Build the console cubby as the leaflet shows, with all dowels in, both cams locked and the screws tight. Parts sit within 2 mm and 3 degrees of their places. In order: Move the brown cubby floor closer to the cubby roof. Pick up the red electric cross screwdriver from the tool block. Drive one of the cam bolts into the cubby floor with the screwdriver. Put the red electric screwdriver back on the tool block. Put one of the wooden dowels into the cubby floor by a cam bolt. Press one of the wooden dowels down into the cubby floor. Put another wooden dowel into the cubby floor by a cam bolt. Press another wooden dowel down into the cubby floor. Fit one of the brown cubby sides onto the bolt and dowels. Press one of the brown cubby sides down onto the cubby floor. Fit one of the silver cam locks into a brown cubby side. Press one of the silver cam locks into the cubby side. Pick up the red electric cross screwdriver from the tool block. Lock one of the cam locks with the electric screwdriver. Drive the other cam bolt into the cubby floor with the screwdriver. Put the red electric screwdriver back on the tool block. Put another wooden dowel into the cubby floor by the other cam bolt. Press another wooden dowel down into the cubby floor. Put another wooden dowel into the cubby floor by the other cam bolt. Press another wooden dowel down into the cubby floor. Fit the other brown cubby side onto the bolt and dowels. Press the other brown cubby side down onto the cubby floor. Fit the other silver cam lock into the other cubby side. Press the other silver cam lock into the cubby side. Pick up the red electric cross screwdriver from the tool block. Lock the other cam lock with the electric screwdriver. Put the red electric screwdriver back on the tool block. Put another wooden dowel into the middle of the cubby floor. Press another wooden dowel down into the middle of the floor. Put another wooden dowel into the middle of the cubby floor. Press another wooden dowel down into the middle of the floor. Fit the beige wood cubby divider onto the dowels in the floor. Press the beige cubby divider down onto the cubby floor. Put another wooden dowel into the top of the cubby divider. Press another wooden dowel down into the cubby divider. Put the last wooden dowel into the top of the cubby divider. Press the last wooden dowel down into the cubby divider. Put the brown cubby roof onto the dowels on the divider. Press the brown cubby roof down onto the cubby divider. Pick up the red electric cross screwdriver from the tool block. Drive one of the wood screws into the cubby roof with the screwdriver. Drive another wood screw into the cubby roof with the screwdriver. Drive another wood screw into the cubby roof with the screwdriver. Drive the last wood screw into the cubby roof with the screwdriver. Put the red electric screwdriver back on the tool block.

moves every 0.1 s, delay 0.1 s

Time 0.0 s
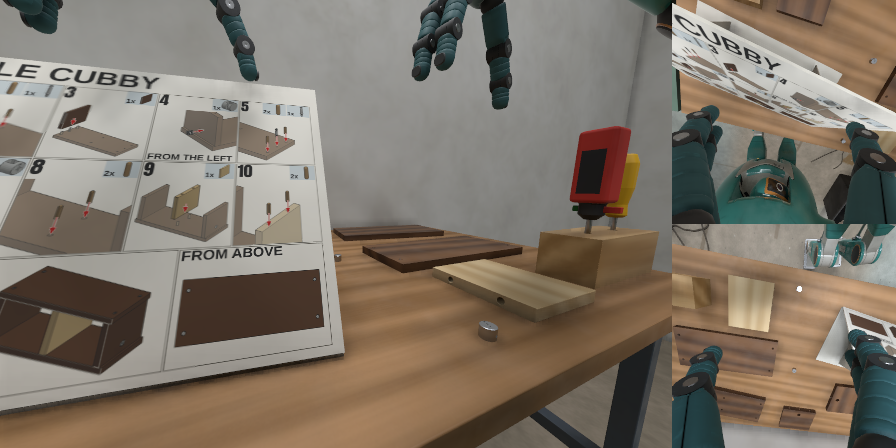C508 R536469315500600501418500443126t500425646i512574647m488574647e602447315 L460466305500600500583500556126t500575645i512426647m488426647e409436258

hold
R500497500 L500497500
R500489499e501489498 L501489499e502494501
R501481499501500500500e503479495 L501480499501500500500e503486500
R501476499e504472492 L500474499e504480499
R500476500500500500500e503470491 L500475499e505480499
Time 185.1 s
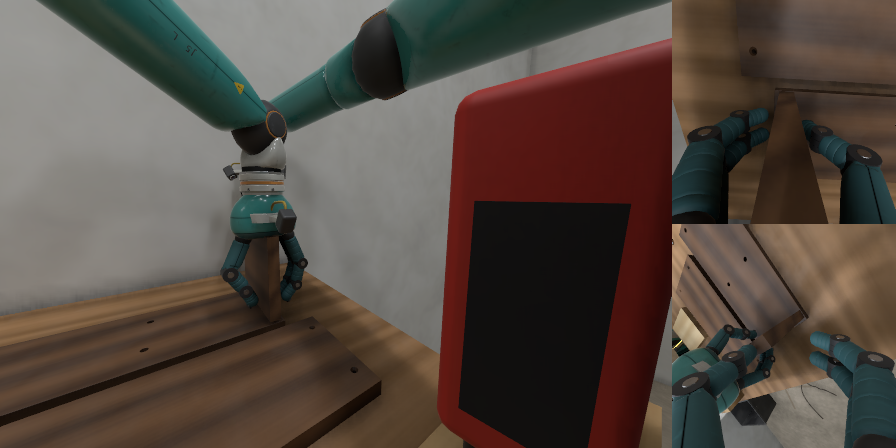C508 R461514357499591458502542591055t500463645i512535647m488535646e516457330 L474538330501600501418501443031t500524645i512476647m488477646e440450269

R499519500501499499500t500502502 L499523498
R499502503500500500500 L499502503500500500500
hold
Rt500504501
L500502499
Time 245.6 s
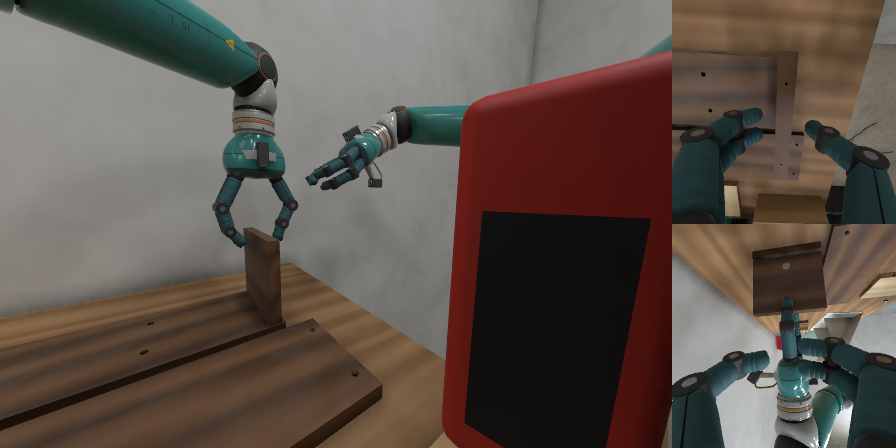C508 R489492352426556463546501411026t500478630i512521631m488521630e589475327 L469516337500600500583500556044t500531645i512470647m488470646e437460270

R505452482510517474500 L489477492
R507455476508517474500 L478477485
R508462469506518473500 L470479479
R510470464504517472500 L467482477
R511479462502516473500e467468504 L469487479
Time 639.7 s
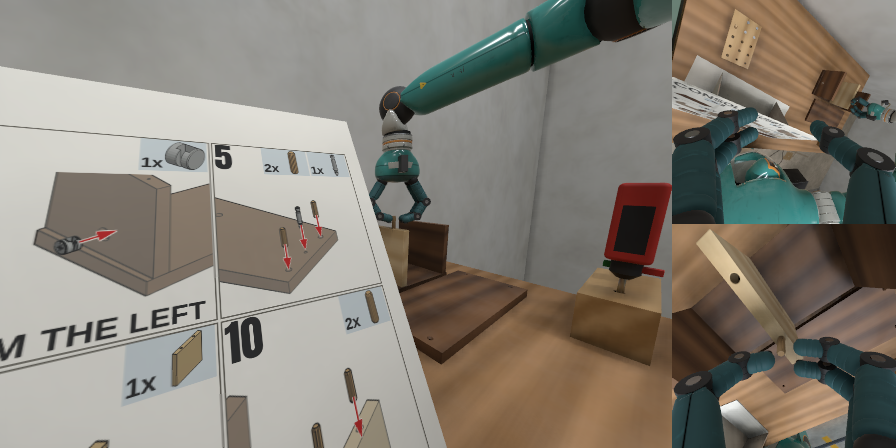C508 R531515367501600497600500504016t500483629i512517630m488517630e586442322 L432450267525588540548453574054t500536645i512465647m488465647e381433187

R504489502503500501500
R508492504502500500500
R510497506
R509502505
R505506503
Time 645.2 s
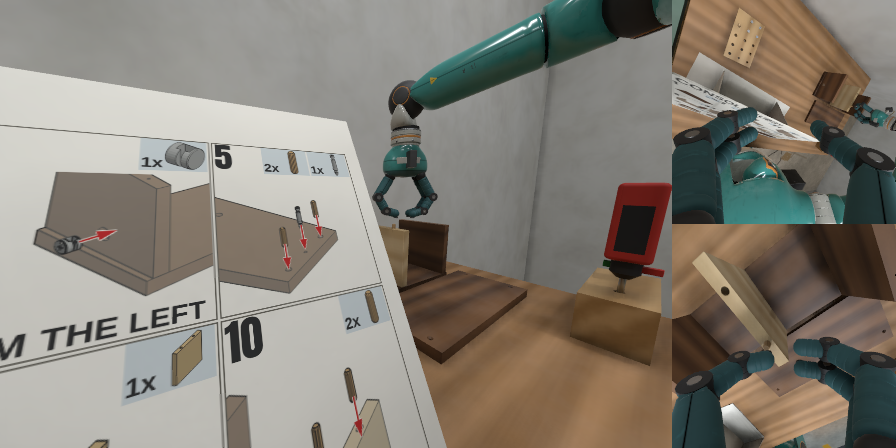C508 R535513369500600500600500504017t500482630i512517630m488517630e590442320 L432450267524589539546454576057t500538646i512464647m488463647e381432188

Lt500532500i500469500m500468500
Lt500525498i500472498
Li500482497m500484497
Lt500508498i500492498
Lt500505498
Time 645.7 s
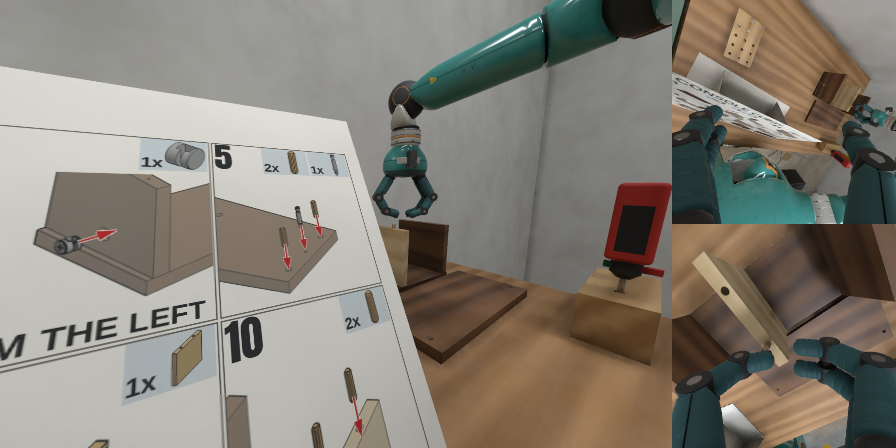C508 R535513369500600500600500504017t500482630i512517630m488517630e590442320 L432450267524589539546454576126t500572647i512428647m488429647e381432188

Lt500502499
L497502502499499499500t500491500i500509500m500508500
L493506506498496499500t500487500i500512500m500512500
L485515514495491498500t500489500i500511500m500511500
L477525522491486497500t500492499i500511499m500510499
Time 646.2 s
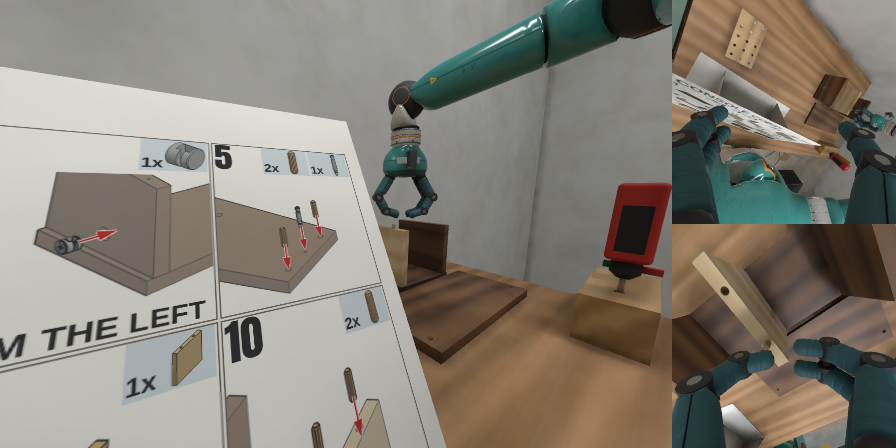C508 R535513369500600500600500504017t500482630i512517630m488517630e590442320 L429452269523590538542456579111t500565646i512436647m488437647e381433189

L471534528489481497500t500493500i500511500m500511500
L468540530488478497500t500494500i500511500m500511500
L469546529488477498500t500494500i500512499m500512500e498509522
L472550527489476499500t500493499i500512495m500511495e500507523
L475552524489476500500t500492500i500512490m500511491
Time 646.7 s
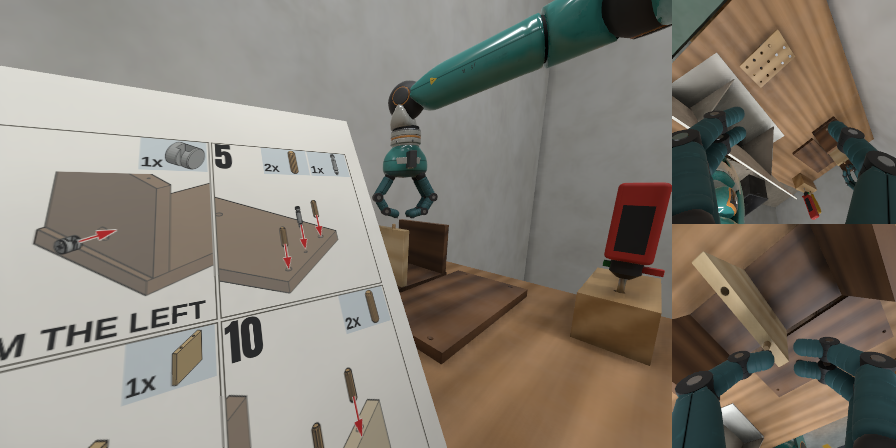C508 R535513369500600500600500504017t500482630i512517630m488517630e590442320 L413474284516595525505474596084t500555646i512454646m488454647e380437199

L478554521489476500500t500492500i500513486m500513485
L481557518490476501500t500491496i500511489m500511488
L485559515491475502500t500491492i500510494m500510493
L489560511491475502500t500491489i500509498m500510498
L492561508491475503500t500488488i500512500m500512500e503517524
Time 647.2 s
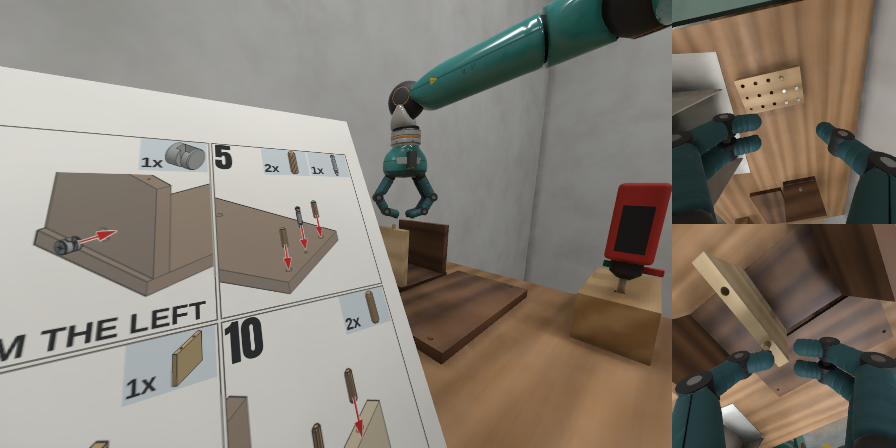C508 R535513369500600500600500504017t500482630i512517630m488517630e590442320 L403505293507599510460493592051t500540640i512473631m488472631e380445213

L494558506493478503500t500490492i500505500m500505500e504517522
L497550504495482503500t500492496i500505500m500505500e504517520
L499539501496487503500t500494499i500503500m500504500
L500527500t500495500m500503500
L501515500500499500500t500492500
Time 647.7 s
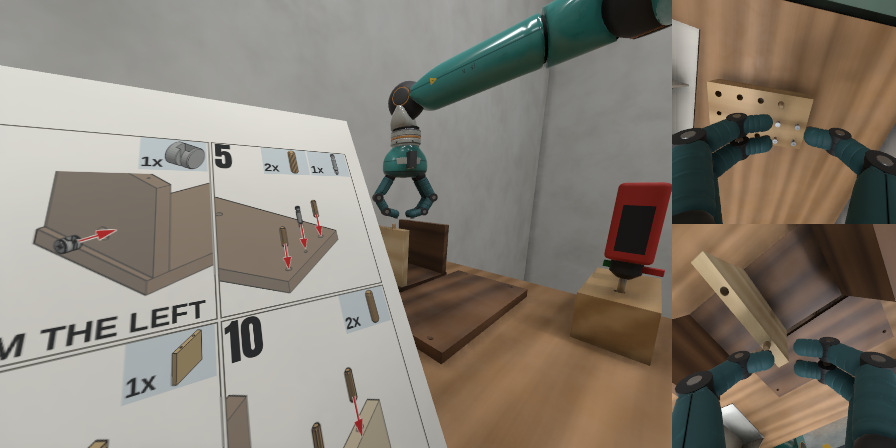C508 R535513369500600500600500504017t500482630i512517630m488517630e590442320 L401532295500600500432500574027t500526630i512482631m488482631e382454225

hold
Lt500495500
Lt500500499i500502499m500502499
L500500500t500497497i500504498m500504498
L500503500t500499499i500501499m500501499
L500508500t500498501i500499501m500499501
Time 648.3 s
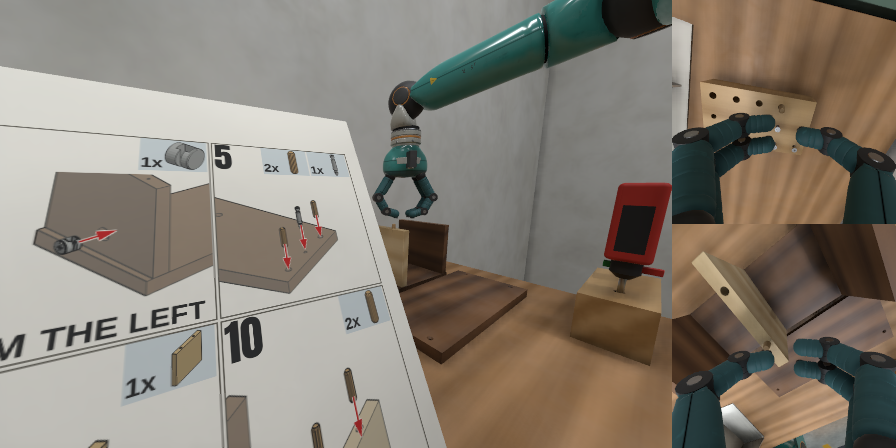C508 R535513369500600500600500504017t500482630i512517630m488517630e590442320 L401534295500600500432500574017t500519629i512485630m488485630e382456225

L501513499i500498501m500498501
L502518499
L502519500
L500517500
L500513500
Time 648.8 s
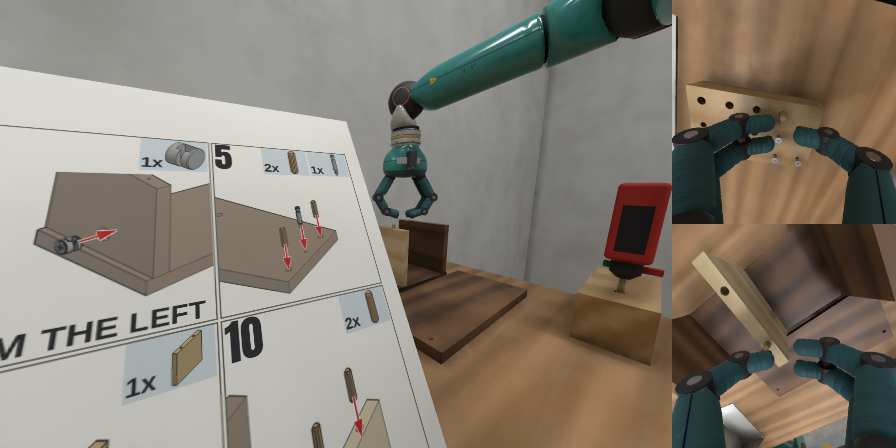C508 R535513369500600500600500504017t500482630i512517630m488517630e590442320 L402542295500600500433500574017t500517630i512484631m488484630e382460227

L500509500
L500505500
L500503500
hold
hold
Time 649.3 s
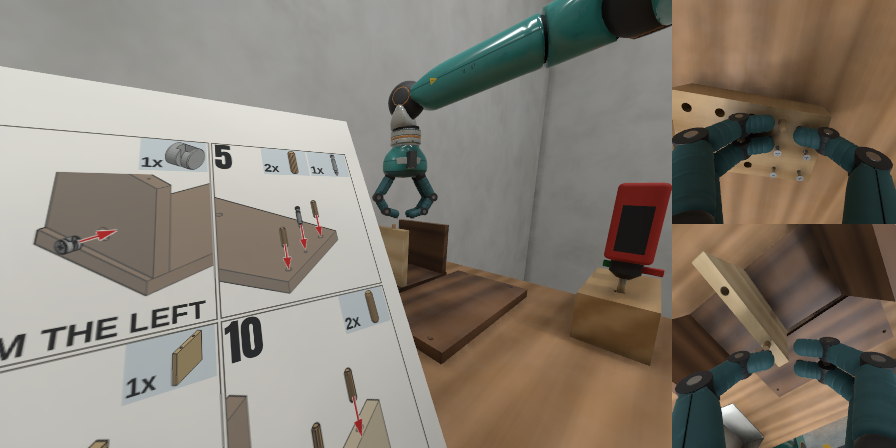C508 R535513369500600500600500504017t500482630i512517630m488517630e590442320 L402546295500600500433500574017t500517630i512484631m488484630e382462227

hold
hold
hold
L500499500
hold
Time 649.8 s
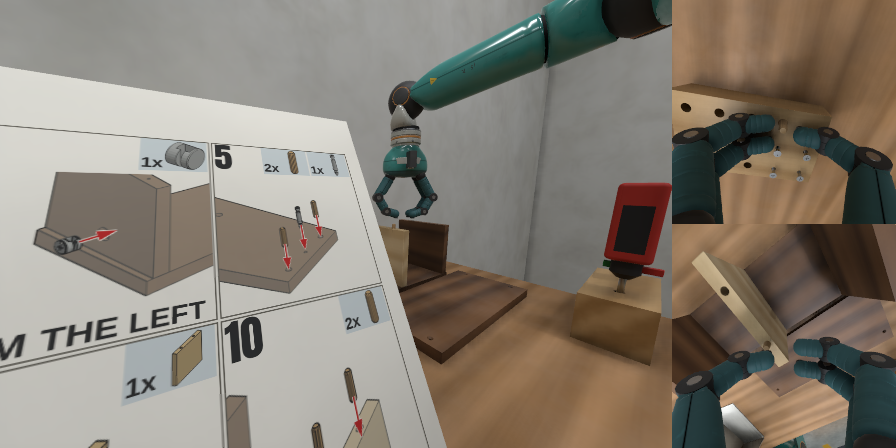C508 R535513369500600500600500504017t500482630i512517630m488517630e590442320 L402546295500600500433500574017t500517630i512484631m488484630e382462227

hold
hold
hold
hold
hold
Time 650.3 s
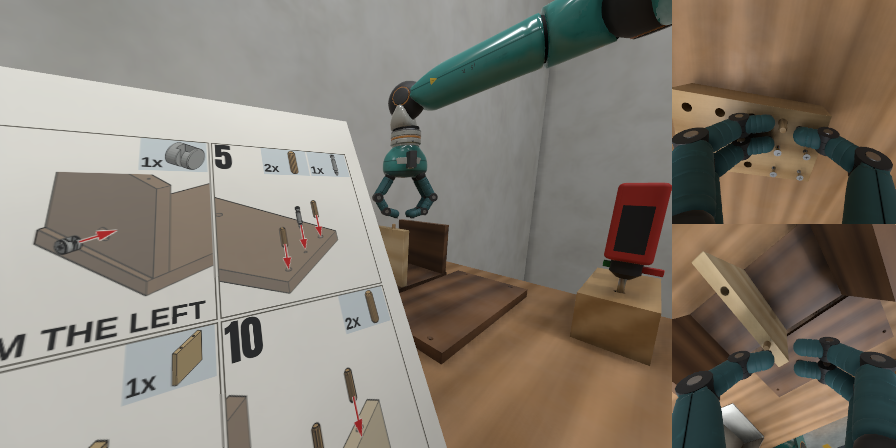C508 R535513369500600500600500504017t500482630i512517630m488517630e590442320 L402546295500600500433500574017t500517630i512484631m488484630e382462227

hold
hold
hold
hold
hold
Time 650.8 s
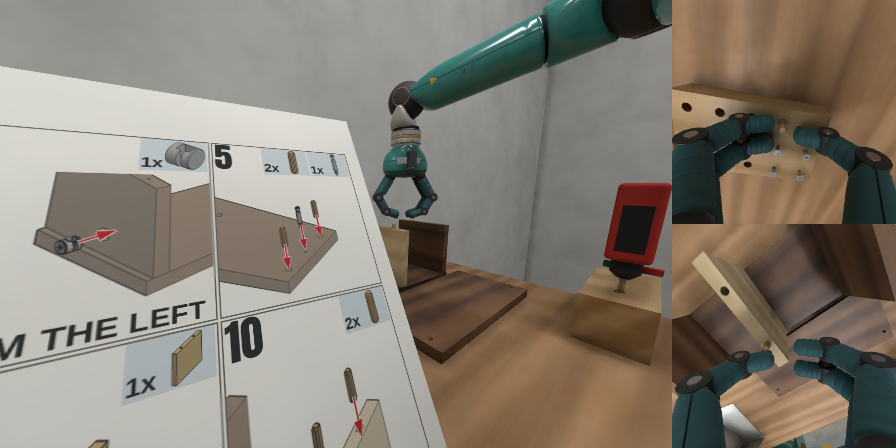C508 R535513369500600500600500504017t500482630i512517630m488517630e590442320 L402546295500600500432500574017t500517630i512484631m488484630e382462227

hold
L500501499
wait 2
Lt500495500i500504500m500504500
Li500505500m500505500
Lt500495500i500505500m500505500
Lt500500499i500501500m500501500
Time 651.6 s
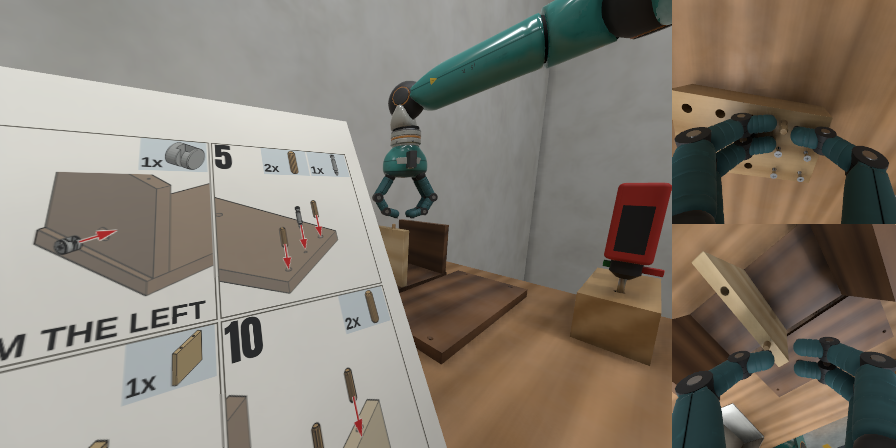C508 R535513369500600500600500504017t500482630i512517630m488517630e590442320 L402546295500600500433500574010t500514630i512486631m488486631e382462227

Lt500498498i500502499m500502499
Lt500501500i500501500m500501500
Lt500499499i500502499m500502499
Lt500497499i500504499m500503499
Lt500500501i500501500m500500501
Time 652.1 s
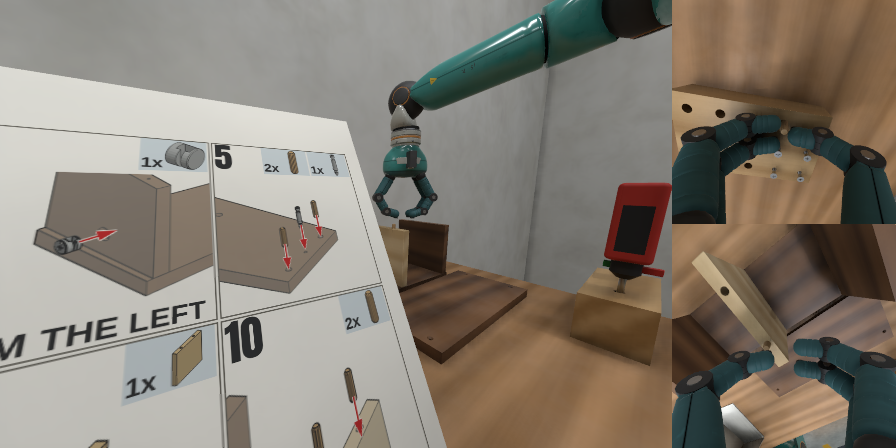C508 R535513369500600500600500504017t500482630i512517630m488517630e590442320 L402546295500600500432500574006t500512629i512489630m488489630e382462227

Lt500499500i500501500m500501500
Lt500497499i500503499m500502499
Lt500496498i500503498m500503498
Li500504498m500503499
hold
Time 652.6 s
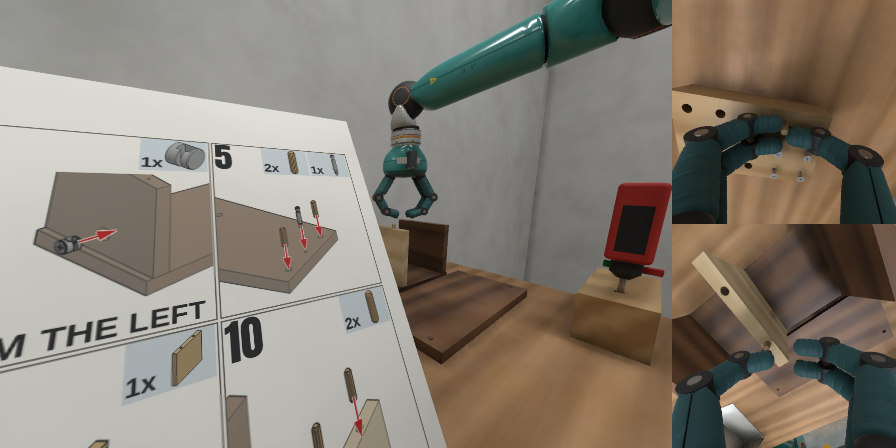C508 R535513369500600500600500504017t500482630i512517630m488517630e590442320 L402546295500600500432500574002t500510628i512490630m488492629e382462227

Li500503499m500500501
L500496500t500499500
L500491500i500502499m500499501
L500487500t500500501
L500486500m500499500
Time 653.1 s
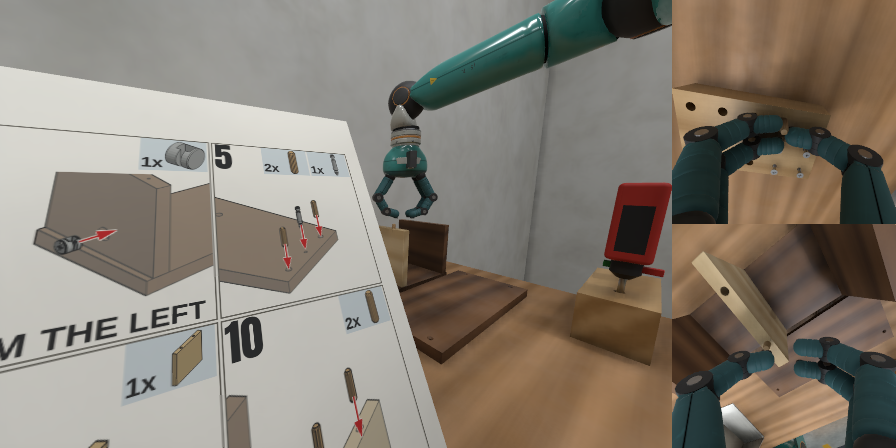C508 R535513369500600500600500504017t500482630i512517630m488517630e590442320 L402544295500600500432500574001t500510629i512490630m488493630e381461227

L500486500
L500486500i500501500
L500491500m500499501
hold
Lt500500499
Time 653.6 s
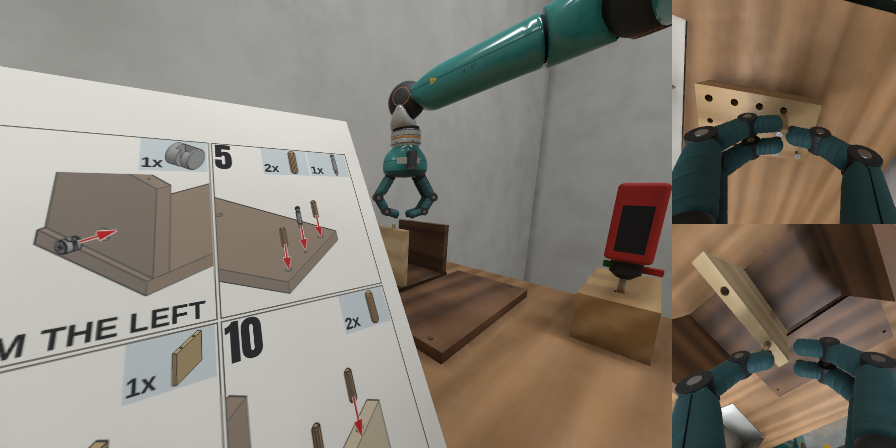C508 R535513369500600500600500504017t500482630i512517630m488517630e590442320 L402538295500600500433500574002t500510630i512490631m488492630e381458226

hold
hold
R500499500 L503497502500503500500
R500498500 L507492506500507500500
R500495500 L514484512500513500500
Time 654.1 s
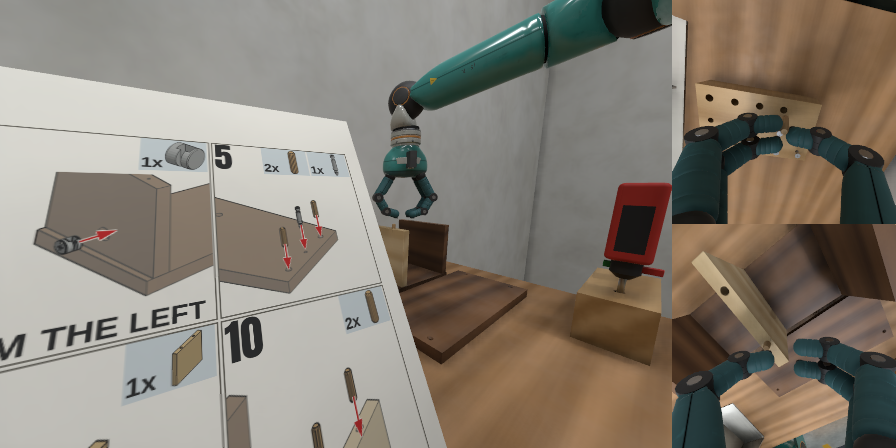C508 R535513369500600500600500504017t500482630i512517630m488517630e590442320 L402537295500600500434500575002t500511629i512491631m488492631e382458226

R500493500 L521476517500519500500e512488517
R500491500 L527469522500524500500
R500489500 L531465525500527500500
R500488500 L533465526500528500500
R500486500 L532464526500528501500
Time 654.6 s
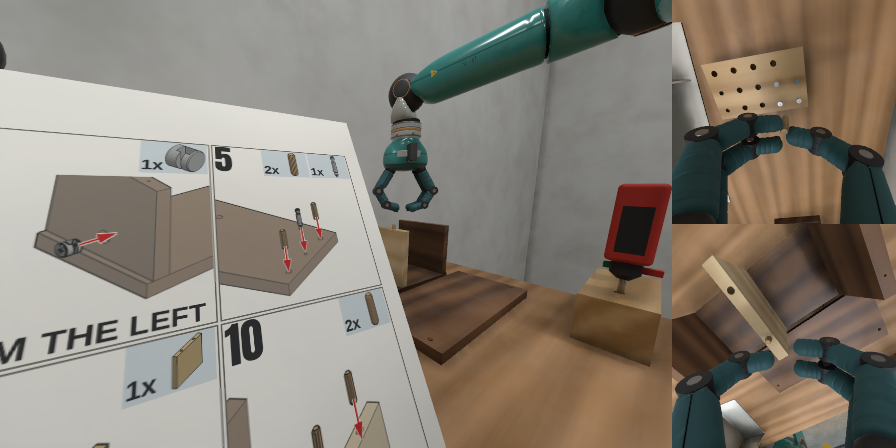C508 R535509369500600500600500504017t500482630i512517630m488517630e590442320 L414523305500600500466500594002t500511629i512491631m488492631e389453236

R500486500 L532463526500528500500
R500488500 L532464526500527500500
R500491500 L529468523500525500500
R500493500 L524473520500521500500
R500495500 L517481514500515500500
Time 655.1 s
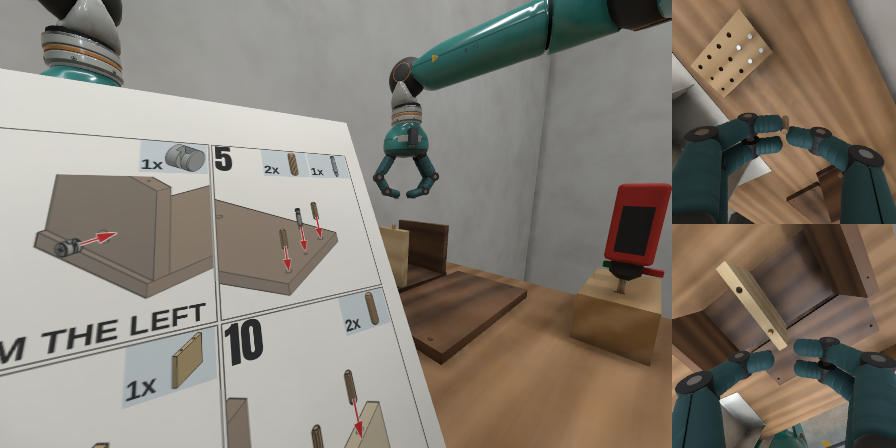C508 R535502369500600500600500504017t500482630i512517630m488517630e590441319 L431504319500600500517500598002t500511629i512491631m488492631e404447249

R500497500 L511488508501509500500
L504494504501504500500t500500501
L501498501
hold
hold
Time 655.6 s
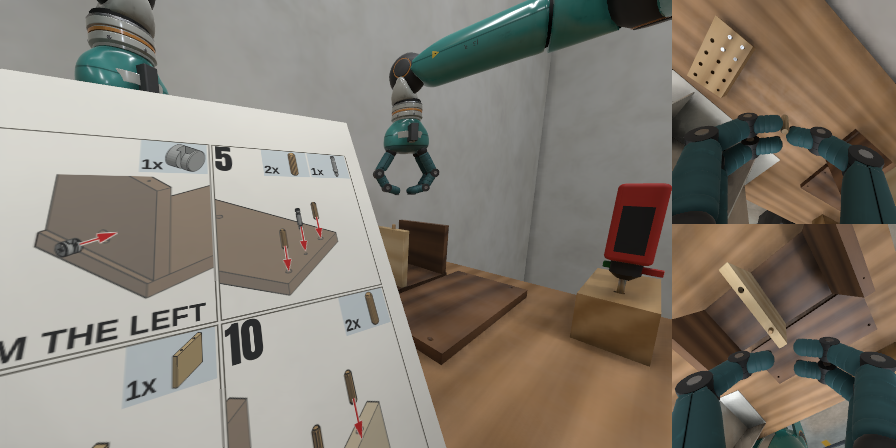C508 R535500369500600500600500504017t500482630i512517630m488517630e590441319 L437498323500600500533500594003t500511630i512491631m488492631e410445253

Lt500500499
B500499500
B500496500
B500492500
R501500501 Lt500499500 B500489500
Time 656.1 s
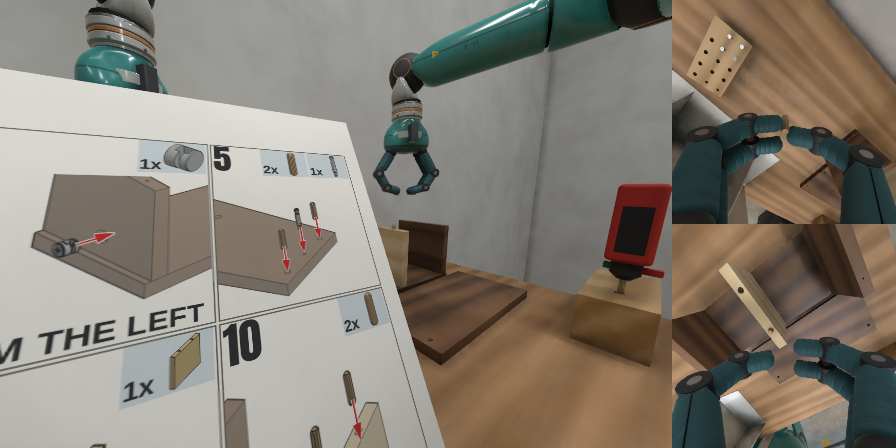C508 R535500369500600500600500504017t500482630i512517630m488517630e590441319 L437498323500600500533500595003t500511629i512491631m488492631e410445253

B500486500
B500483500
B500480500
B500477500
B501475500
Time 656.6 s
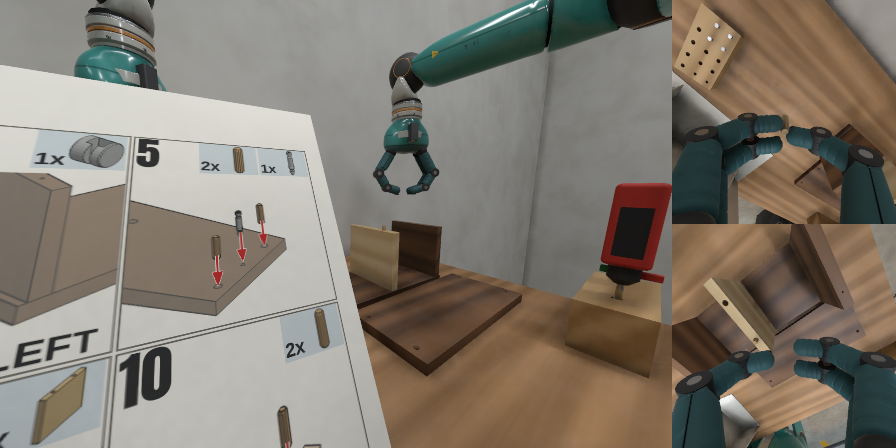C508 R535500369500600500600500504017t500482630i512517630m488517630e590440319 L437498323500600500533500595002t500511629i512491631m488492631e410445253

B501472500
B500470500
B500468500
B500467500
B500465500
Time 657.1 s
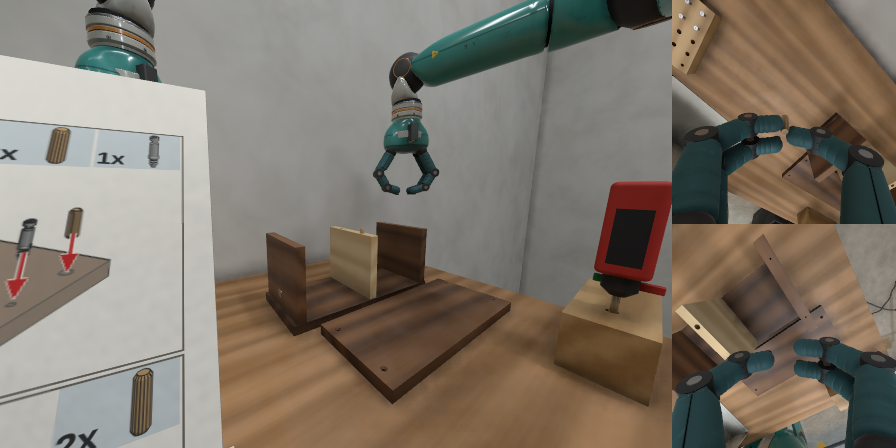C508 R535500369500600500600500504017t500482630i512517630m488517630e590440319 L437498323500600500533500595002t500511629i512491631m488492631e410445253

B501464500
B501463501
B500462501
B500461500
B500461500
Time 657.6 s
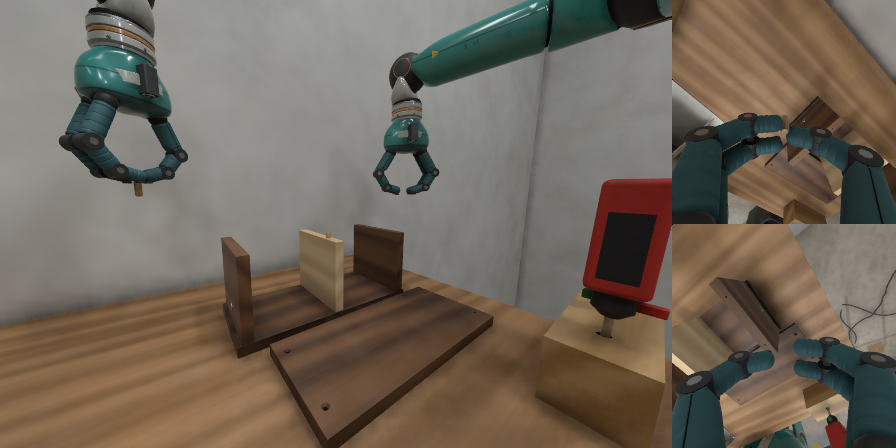C508 R535500369500600500600500504017t500482630i512517630m488517630e590440319 L437498323500600500533500595002t500511629i512491631m488492631e410445253

B500461500
B501462500
B501463500
B500463500
B500464500
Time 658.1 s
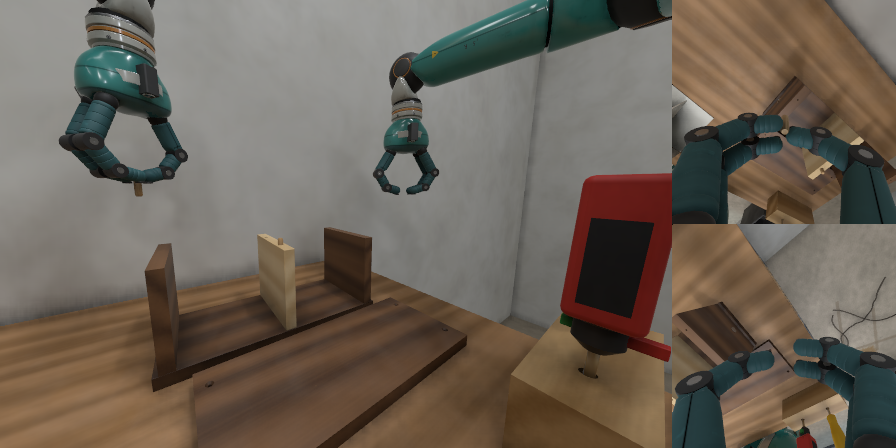C508 R535500369500600500600500504017t500482630i512517630m488517630e590440319 L437498323500600500533500595002t500511629i512491631m488492631e410445253

B500465500
B500467500
B501469500
B501471500
B500473500
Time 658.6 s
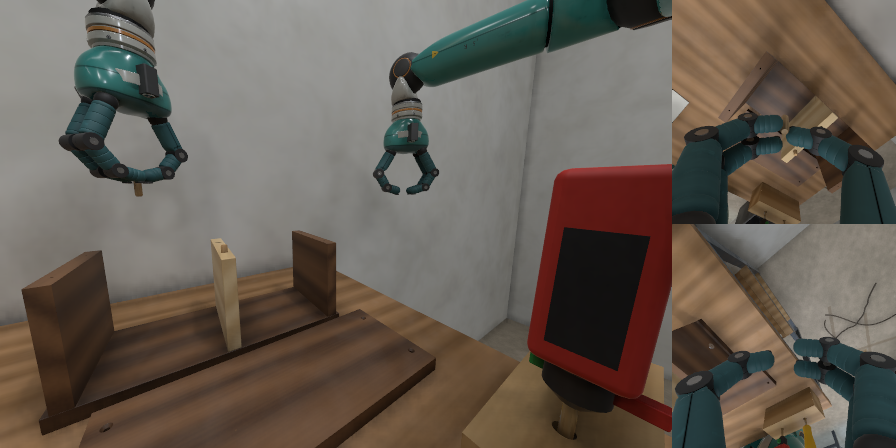C508 R535500369500600500600500504017t500482630i512517630m488517630e590440319 L437498323500600500533500595002t500511629i512491631m488492631e409445253

B500475500
B500478500
B500481500
B500484500
B500487500
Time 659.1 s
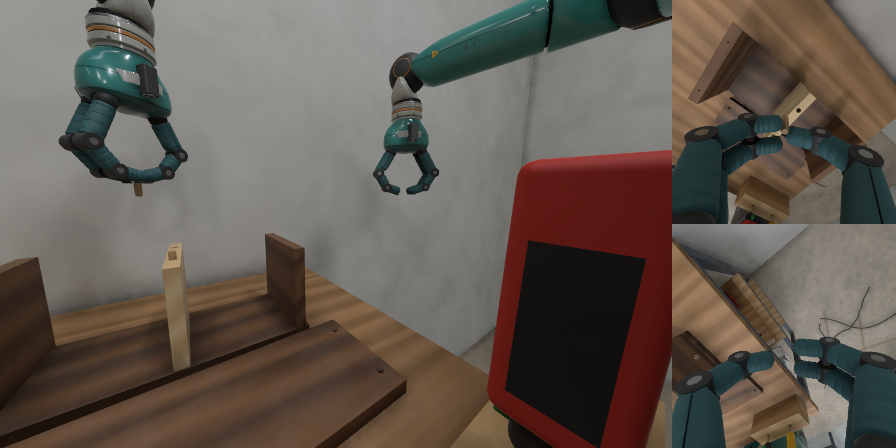C508 R535500369500600500600500504017t500482630i512517630m488517630e590440319 L437498323500600500533500595002t500511629i512491631m488492631e409445253

B500490500
B500493500
B500496500
hold
hold
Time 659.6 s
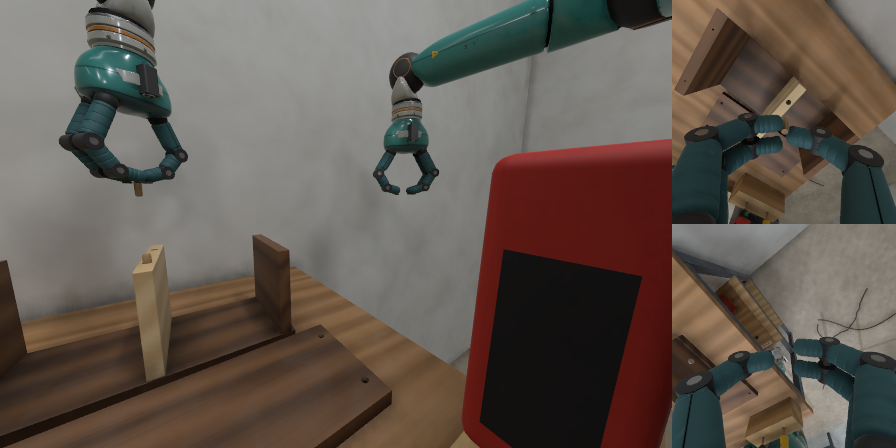C508 R535500369500600500600500504017t500482630i512517630m488517630e590440319 L437498323500600500533500595002t500511629i512491631m488492631e410445253

L501504501500503500500
L502510502500507500500
L502518503500509500500
L501524502500510500500
L500523501500507500500
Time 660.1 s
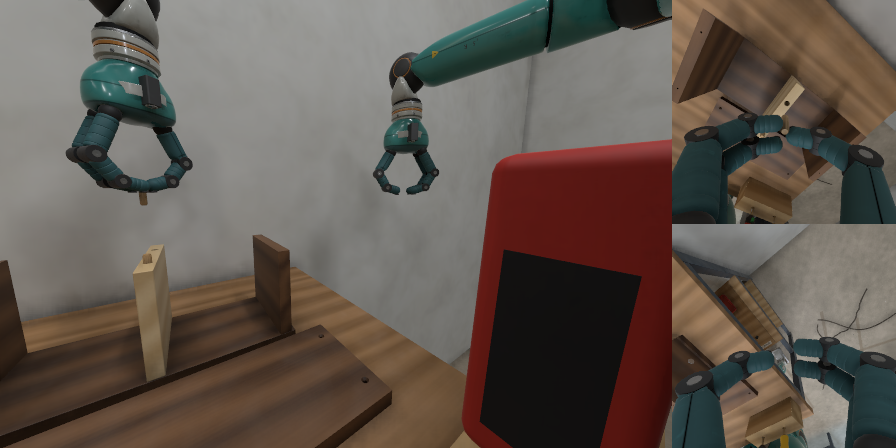C508 R535500369500600500600500504017t500482630i512517630m488517630e590440319 L437502324500600500541500591002t500511629i512491631m488492631e410447254

L500516501
L500508500
hold
hold
L501504500
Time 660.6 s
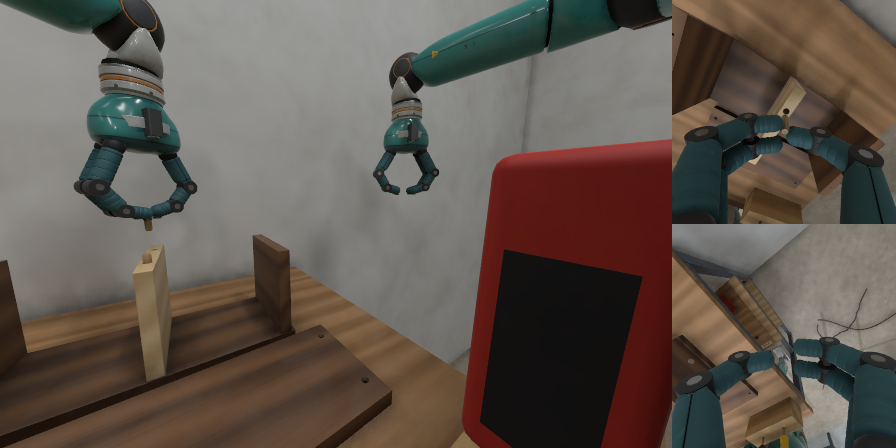C508 R535500369500600500600500504017t500482630i512517630m488517630e590440319 L438510324500600500546500589002t500511629i512491631m488492631e409451255

L503509500500500501500
L504512500
L503512500
L501510500
L500507500500500501500
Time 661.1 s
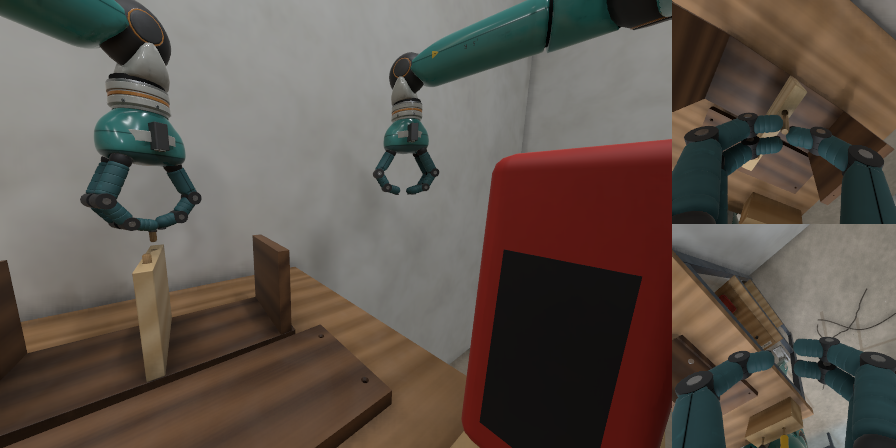C508 R535500369500600500600500504017t500482630i512517630m488517630e590440319 L439514324499600500546500589002t500511629i512491631m488492631e409453255

L500505500
L501504500
L500503500
L500503500
L500504500
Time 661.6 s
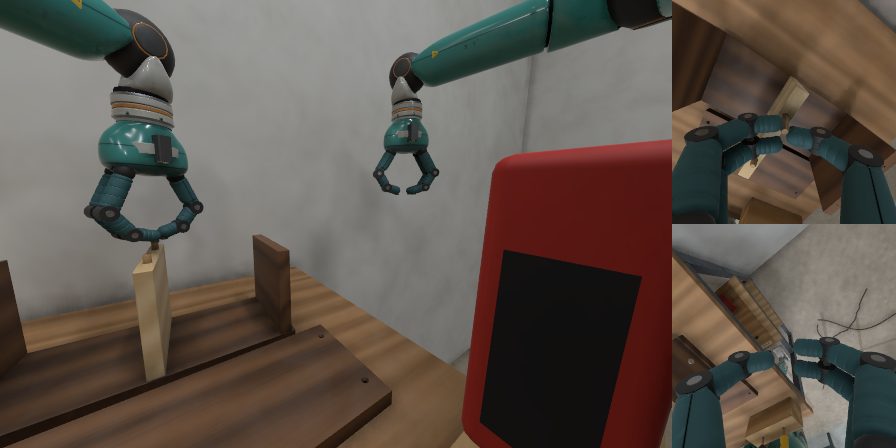C508 R535500369500600500600500504017t500482630i512517630m488517630e590440319 L439517324498600500546500589002t500511629i512491631m488492631e409454256

L500504500
L500503500
hold
hold
hold
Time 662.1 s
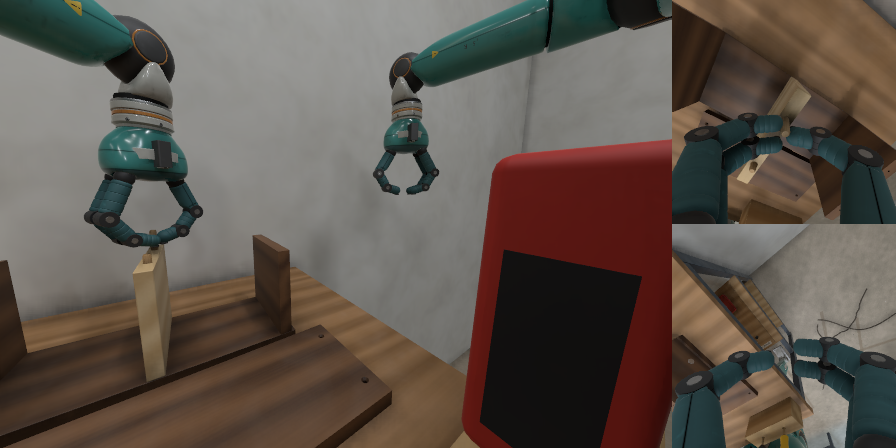C508 R535500369500600500600500504017t500482630i512517630m488517630e590440319 L439518324498600500546500589002t500511629i512491631m488492631e409455256

hold
Li500501500
Lt500502500i500498500m500498500
Lt500503500i500497500m500497500
Lt500505500i500495500m500495500
Lt500505500i500494500m500493500
Lt500504500
Lm500497500
hold
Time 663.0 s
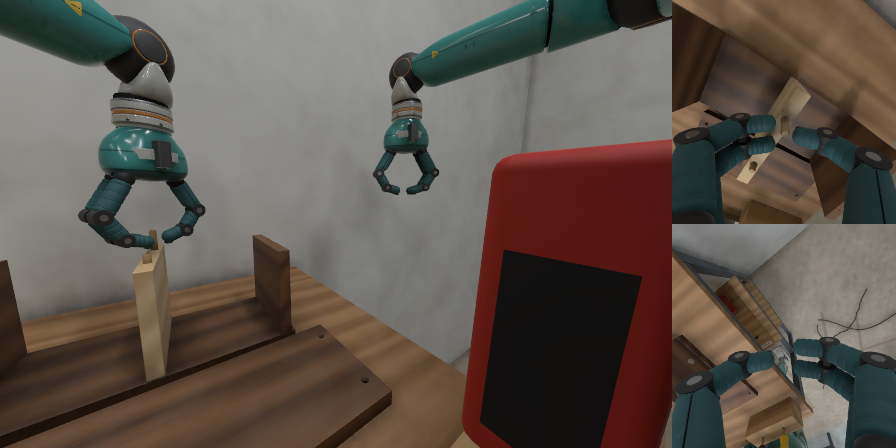C508 R535500369500600500600500504017t500482630i512517630m488517630e590440319 L439518324498600500546500589016t500517629i512484631m488484631e409455256

hold
L500497500
L500492500500500499500
L499488499
L497488497499500499500
L494491494
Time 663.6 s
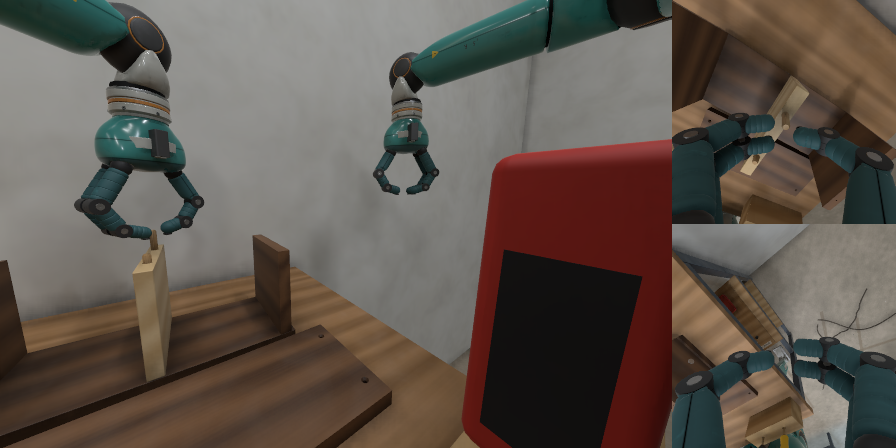C508 R535500369500600500600500504017t500482630i512517630m488517630e590440319 L439515324499600500546500589017t500517629i512483631m488484631e408454255

L491497492
L492502493
L496506496
L499508499
L500511500
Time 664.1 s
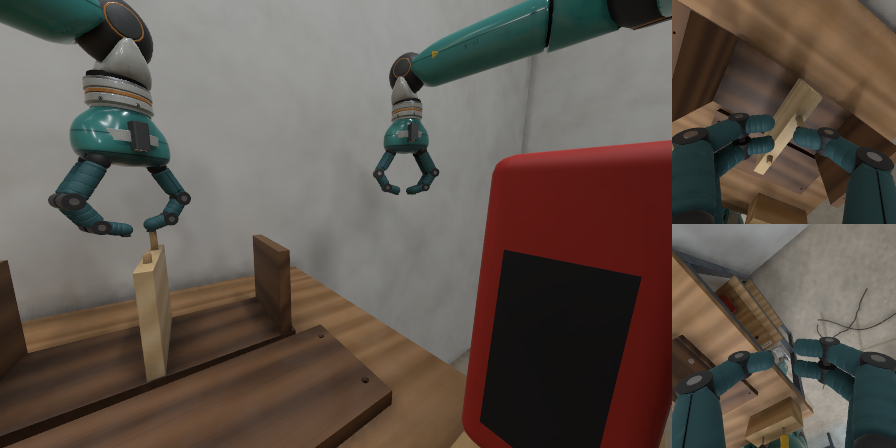C508 R535500369500600500600500504017t500482630i512517630m488517630e590441319 L436514321500600500546500589016t500517629i512483631m488484631e405453253

L500512499
L499514499t500502503
L499515498
L499516498t500503505
L499517498t500504506
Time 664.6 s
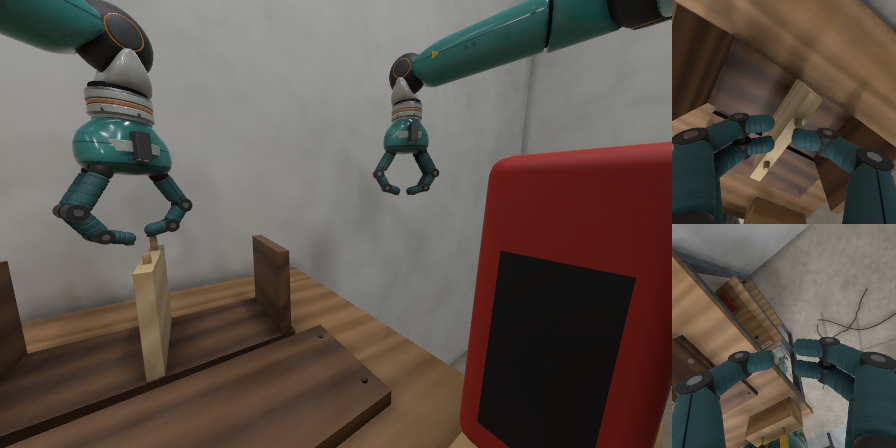C508 R535501369500600500600500504017t500482630i512517630m488517630e590441319 L436517322500600501546499589015t500516626i512483631m488484631e404454253

L498518497t500504507
L498520497t500505508
L498521497t500506509
L498523497
L498524496t500508510
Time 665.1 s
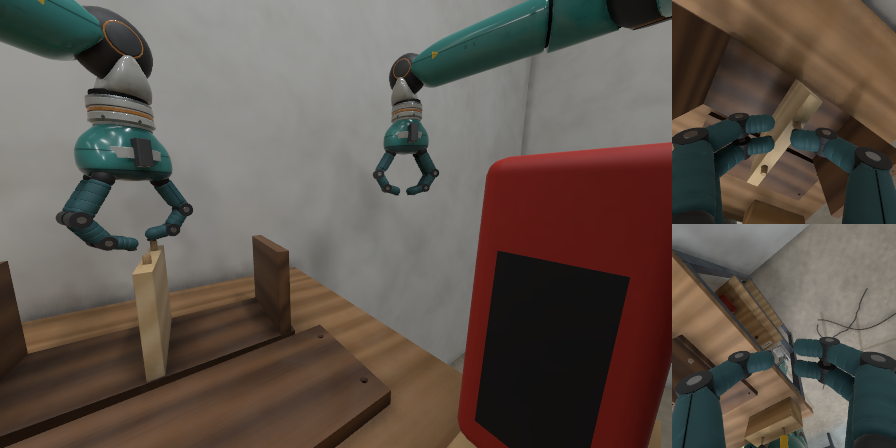C508 R535501369500600500600500504017t500482630i512517630m488517630e590441319 L436518322501600503546497589013t500514625i512483631m488484631e404456253

L498524496t500509512
L497524496t500510513
L497525495t500511514
L497524495t500513514
Lt500514515
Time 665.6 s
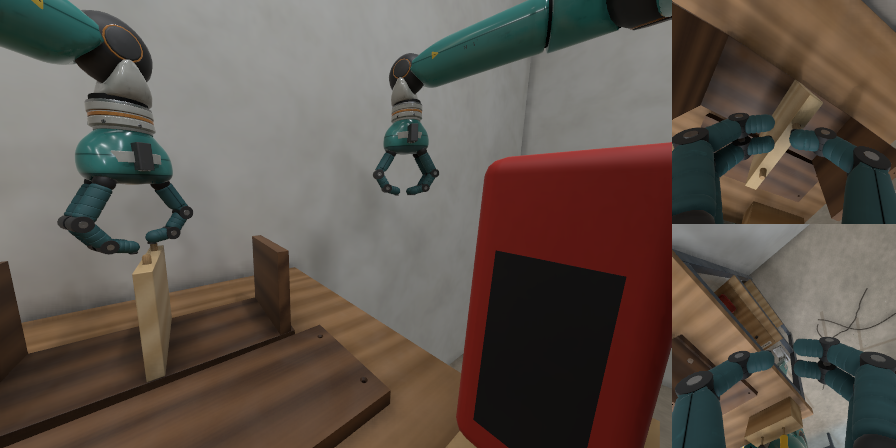C508 R535501369500600500600500504017t500482630i512517630m488517630e590441319 L436519323501600503546497589013t500514625i512483631m488484631e404456253

Lt500515515
Lt500516515
hold
Lt500516514
Lt500517514
L497527496t500517513
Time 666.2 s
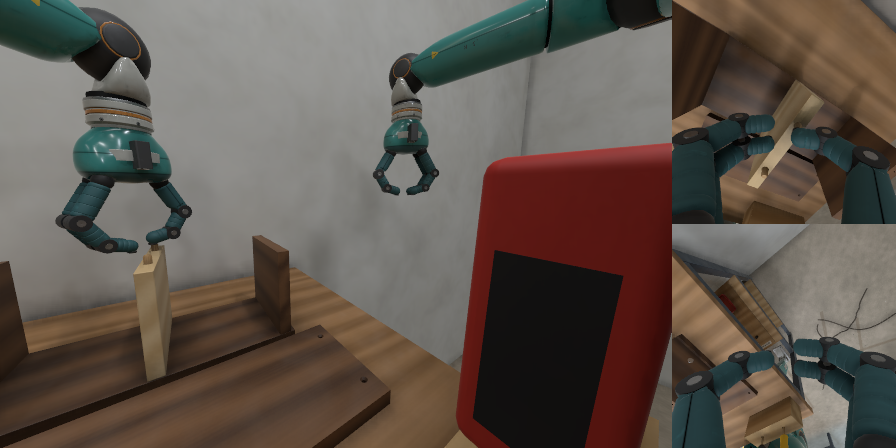C508 R535500369500600500600500504017t500482630i512517630m488517630e590441320 L436519322501600504546496589014t500515627i512483631m488484631e403456253

L497527495
L496528495t500517513
L496528495
Lt500516512
Lt500516512
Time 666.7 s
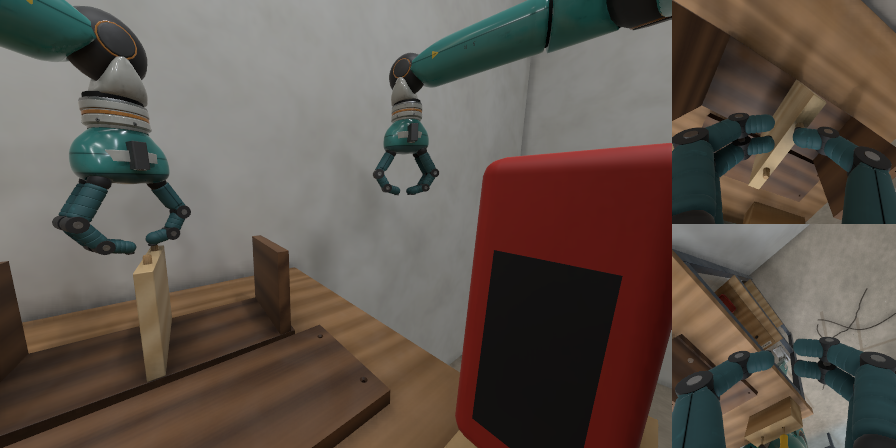C508 R535500369500600500600500504017t500482630i512517630m488517630e590441320 L435519322501600504546496589016t500517628i512483631m488484631e402456252

hold
L497527496
hold
Lt500514512
L497524497
L497518497t500513511
L498508497
